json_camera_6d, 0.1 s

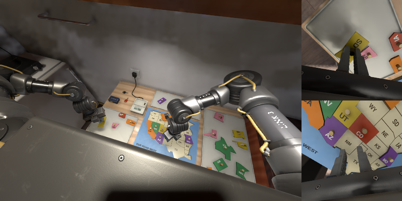R 121 222 625, 0 55 83, 81 -49 32, 24. L -336 137 681, 0 55 83, 93 -31 21, 10. Base. Camera 727, 0 -56 -83
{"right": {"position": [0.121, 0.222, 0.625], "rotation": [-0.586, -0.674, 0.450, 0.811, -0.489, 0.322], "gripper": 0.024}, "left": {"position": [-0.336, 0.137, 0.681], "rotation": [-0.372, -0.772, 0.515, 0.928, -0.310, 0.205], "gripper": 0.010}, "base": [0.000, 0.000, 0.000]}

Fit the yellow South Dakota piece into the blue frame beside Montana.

{"right": {"position": [0.170, 0.229, 0.621], "rotation": [-0.585, -0.673, 0.452, 0.811, -0.489, 0.322], "gripper": 0.024}, "left": {"position": [-0.263, 0.138, 0.681], "rotation": [-0.525, -0.708, 0.471, 0.851, -0.438, 0.290], "gripper": 0.000}, "base": [0.000, 0.000, 0.000]}
